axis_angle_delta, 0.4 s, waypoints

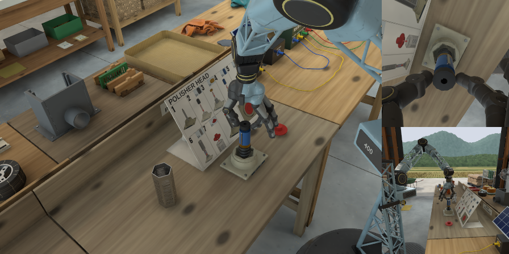R 421 -343 190, 0 0 -100, -85 52 0, 35, tips 0 -32 176, 30 95 176, 0 26 178, -30 95 176. Base. Camera 698 495 927, -8 -76 -64, -98 18 -9

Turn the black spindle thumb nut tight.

position: 0.0 0.0 0.0; rotation: 0.27 -0.09 0.96 0.2; gripper: 4.4; thumb: 0.0 -0.4 0.0; index: 0.0 0.4 -0.2; middle: 0.0 0.5 0.0; ring: 0.0 0.4 -0.2
base: 0.0 0.0 0.0
